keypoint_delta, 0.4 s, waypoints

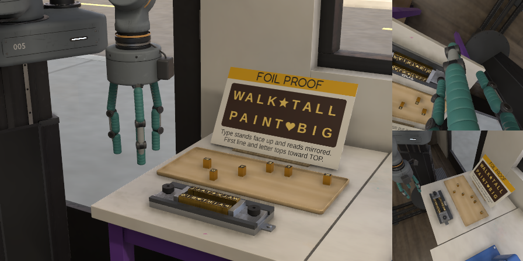R -113 415 1059, 0 100 0, -74 0 -68, 70. Camera 587, 0 34 94, 100 1 0

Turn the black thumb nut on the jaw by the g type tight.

done
